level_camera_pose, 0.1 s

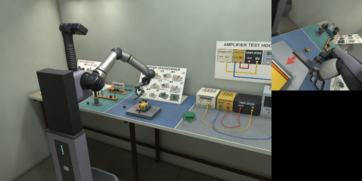R -14 646 1640, -3 100 -5, -86 0 50, 11, tips 12 28 104, 19 51 105, 5 51 105, -8 36 47. Base. Camera 766, -2 35 94, 100 6 0
R497662660497600495414500550011t500500500i500500500m500500500r500500500 B500500500

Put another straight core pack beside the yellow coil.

R501671658498600495414501552000t501518493i499491497m499491496
